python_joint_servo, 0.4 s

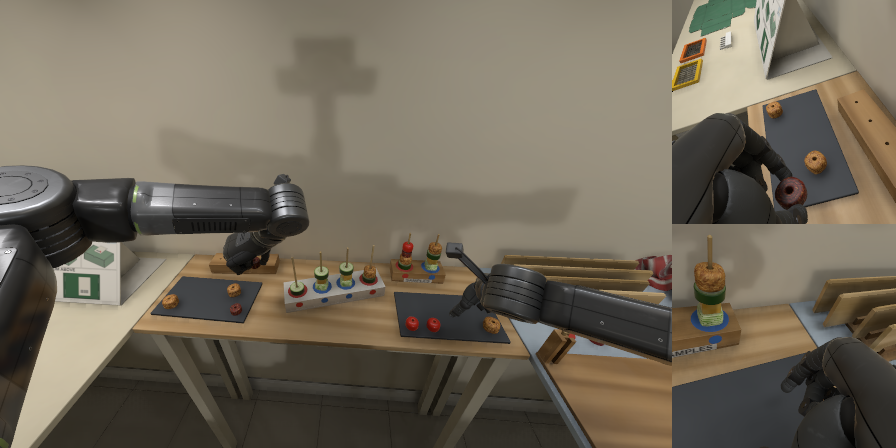R joints 89 50 -98 113 -137 76 -62, 523 -207 82, 22 26 -94, 78 -63 0, 35, tips 15 12 124, 15 81 126, 6 44 74, -10 41 66, -21 39 59. L joints 110 36 -112 100 75 -108 167, 503 276 161, 34 7 -94, 21 -98 0, 12, tips 15 -27 124, 15 -64 126, 7 -44 68, -10 -40 61, -21 -39 55. Torso joints 336. Base. Camera 88 14 549, 83 14 -54, 16 -99 0
right.servo_j([1.551, 0.878, -1.712, 1.980, -2.391, 1.327, -1.087])
right.gripper.move(0.035)
right.move_thumb(0.015, 0.012, 0.124)
right.move_index(0.015, 0.081, 0.126)
right.move_middle(0.006, 0.044, 0.074)
right.move_ring(-0.010, 0.041, 0.066)
right.move_little(-0.021, 0.039, 0.059)
left.servo_j([1.920, 0.636, -1.951, 1.751, 1.311, -1.885, 2.910])
left.gripper.move(0.012)
left.move_thumb(0.015, -0.027, 0.124)
left.move_index(0.015, -0.064, 0.126)
left.move_middle(0.007, -0.044, 0.068)
left.move_ring(-0.010, -0.040, 0.061)
left.move_little(-0.021, -0.039, 0.055)
torso.move(0.336)
base.move(0.000, 0.000, 0.000)

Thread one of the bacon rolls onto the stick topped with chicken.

right.servo_j([1.516, 1.079, -1.722, 1.958, -2.402, 1.152, -1.234])
right.move_little(-0.021, 0.039, 0.060)
left.servo_j([1.896, 0.403, -1.866, 1.613, 1.313, -1.885, 2.818])
left.gripper.move(0.000)
left.move_thumb(0.016, -0.032, 0.123)
left.move_index(0.016, -0.060, 0.125)
left.move_middle(0.007, -0.044, 0.069)
left.move_ring(-0.010, -0.040, 0.062)
left.move_little(-0.021, -0.039, 0.056)
